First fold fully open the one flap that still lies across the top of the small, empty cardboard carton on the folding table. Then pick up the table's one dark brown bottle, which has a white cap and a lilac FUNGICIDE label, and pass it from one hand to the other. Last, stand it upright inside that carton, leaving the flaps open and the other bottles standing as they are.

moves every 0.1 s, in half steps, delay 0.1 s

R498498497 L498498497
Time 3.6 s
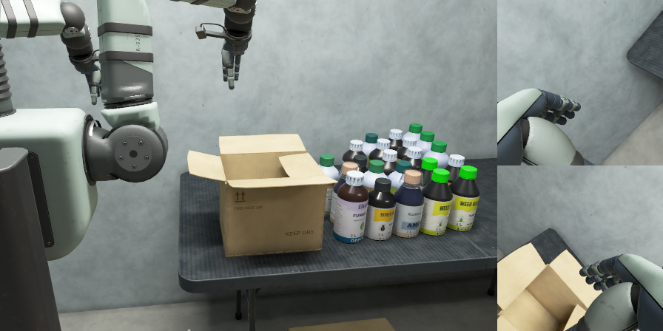C522 R489547504500600500486500599080t513490603i518589604m503590605r489590602e448489433 L396566533500600499515500401080t513510603i518411604m503411605r489410602e358511455

R514506502502504499500e504504519
R537516510504510499500e512510543
R561526520506514498500e521520566
R580534528506518498500e534526577
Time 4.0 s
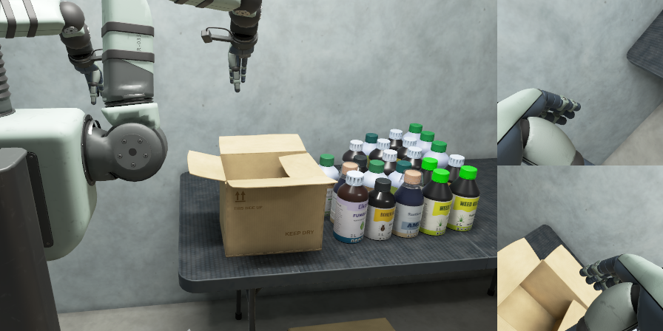C522 R494550506501600502490498600080t513490603i518589604m503590605r489590602e449490437 L396566532500600500515500401080t513510603i518411604m503411605r489410602e358511455

R588540532509522499500e547526565
R591542530509522499500e556524546
R590540526508522497500e560526538
R589538527509522496500e560530535
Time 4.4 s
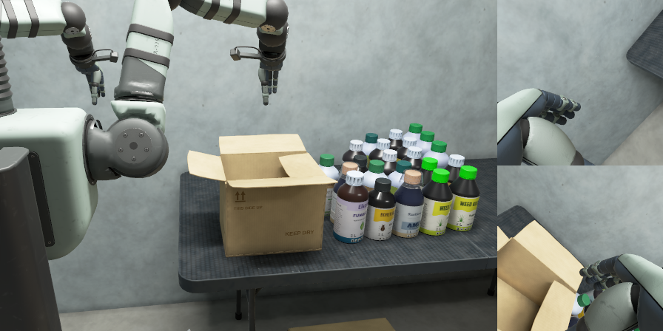C522 R514559514502600507506493600080t513490603i518589604m503590605r489590602e459495450 L396566533499600499515499401080t513510603i518411604m503411605r489410602e358511455

R588538530510522497500
R590540531509522499500
R590542531508522497500
R590542531509522496500
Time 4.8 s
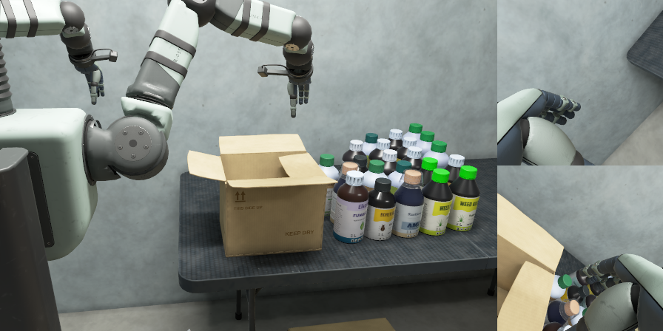C522 R532567520505599512520487597080t513490603i518589604m503590605r489590602e473502457 L396566533500600500515500401080t513510603i518411604m503411605r489410602e357511455

R590540531509522496500
R590538528508524497500
R588538530509522499500
R590540531510522497500
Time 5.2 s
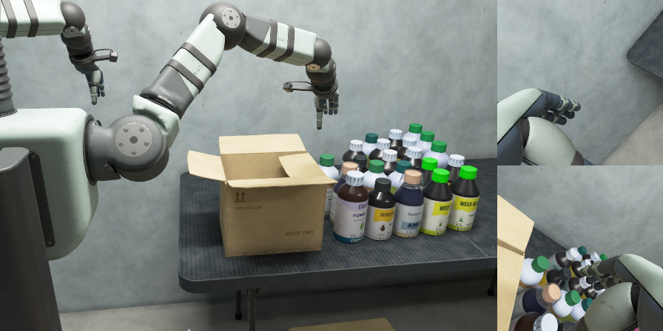C522 R555577529510598517538480590080t513490603i518589604m503590605r489590602e487513462 L396566533500600499515500401080t513510603i518411604m503411605r489410602e357511455

R586538529509522496500
R577536528508520497500 L498500497
R563528521506516498500
R542518514506510498500
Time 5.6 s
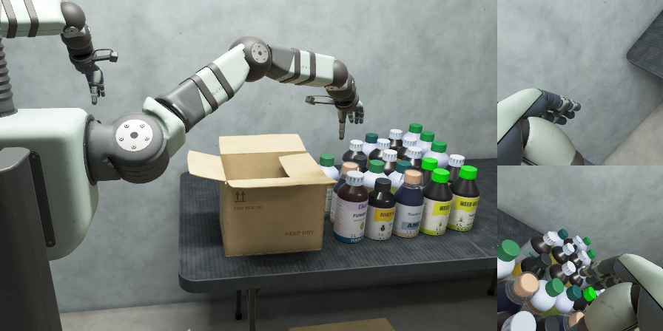C522 R572585535513597521550475583080t513490603i518589604m503590605r489590602e500528464 L396566533499600499515500401080t513510603i518411604m503411605r489410602e357511455

R522506506503506498500
hold
hold
R495498496
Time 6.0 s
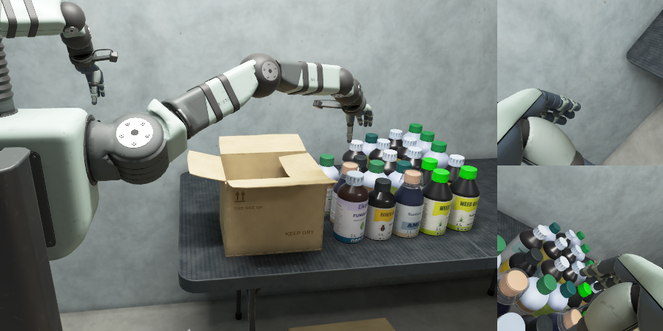C522 R579588538515596522554473579080t513490603i518589604m503590605r489590602e505536463 L396566533500600499515499401080t513510603i518411604m503411605r489410602e357511455

hold
R498504497 L499504496
R498516497e503524500 L499518496e507522502
R496532495e503540500 L498534497e505540504
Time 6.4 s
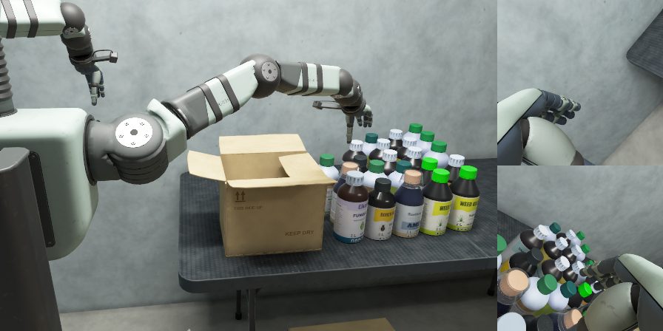C522 R579589538516596523554473579080t513490603i518589604m503590605r489590602e505537464 L396567533499600499515500401080t513510603i518411604m503411605r489410602e357511455

R495544496e503550500 L496546498e505548504
R496546498e502552503 L496548498e502546503
R495540496e503548500 L498542497e504544502
R496538495e503548500 L499538496e507544502
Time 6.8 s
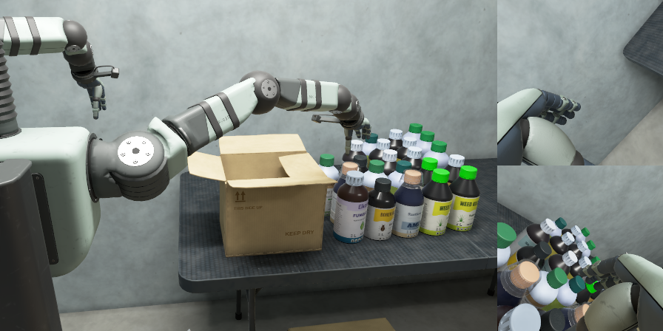C522 R579598538516596522554473579080t513490603i518589604m503590605r489590602e505545464 L396576533499600499515499401080t513510603i518411604m503411605r489410602e357520456

R496536495e503548500 L498536494e507544502
R496530495e503544500 L498532497e507542500
R496516498e502534499 L498518497e509532499
L498504497
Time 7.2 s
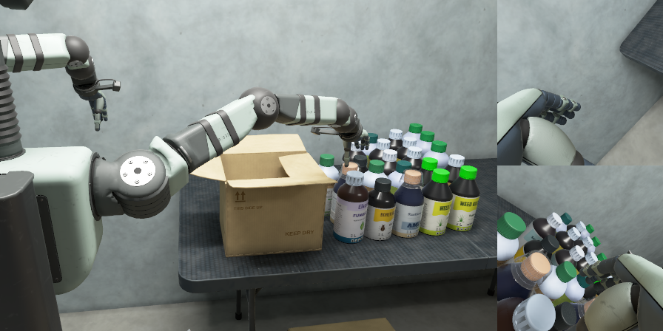C522 R579607538516596522554473579080t513490603i518589604m503590605r489590602e505554464 L396585533499600499515499401080t513510603i518411604m503411605r489410602e357529456

hold
hold
hold
R498502497
